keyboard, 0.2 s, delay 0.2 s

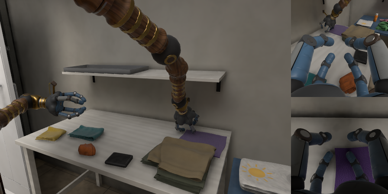R 264 510 1183, 32 77 55, 38 43 -82, 59, tips 0 -40 179, 40 0 179, 0 39 178, -39 0 179. L -351 296 996, 99 13 3, 11 -70 -70, 44, tips 0 32 179, 32 0 179, 0 -32 179, -32 0 179. Base. Camera 545, -1 25 97, 100 3 0

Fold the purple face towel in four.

R> d1 f1 s3 x15 thumb 0 4 0 index -4 0 0 middle 0 -4 0 ring 4 0 0
